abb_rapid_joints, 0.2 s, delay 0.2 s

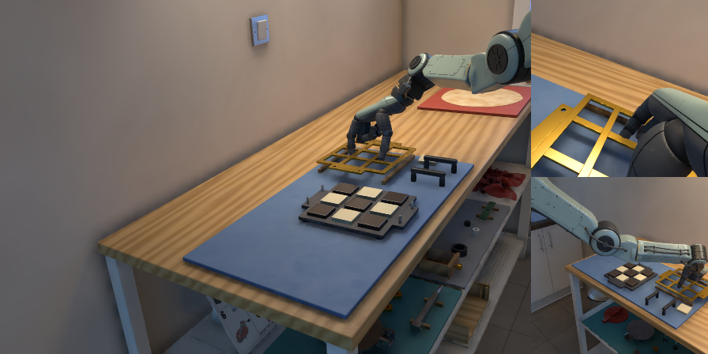R joints 38 43 39 39 -67 -43, 704 -300 51, -1 34 -94, 100 1 -1, 43, tips 19 14 149, 18 99 150, 8 54 76, -14 52 68. Torso joints 781. Camera 101 884 559, 58 -71 -39, -79 -60 -9
MoveAbsJ [38.3,43.2,39.1,39.5,-66.6,-43.2], vmax, fine, tool0;
g_MoveTo 43.3;
Set_thumb [19.0,14.0,149.0];
Set_index [17.8,99.1,149.8];
Set_middle [8.1,53.7,76.4];
Set_ring [-13.8,51.5,67.8];
Set_torso [780.8];

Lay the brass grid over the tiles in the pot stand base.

MoveAbsJ [36.7,33.3,61.3,34.4,-70.8,-27.5], vmax, fine, tool0;
g_MoveTo 28.0;
Set_thumb [23.8,60.2,136.9];
Set_index [25.3,52.2,137.2];
Set_middle [8.1,53.5,76.4];
Set_ring [-14.2,52.3,67.6];
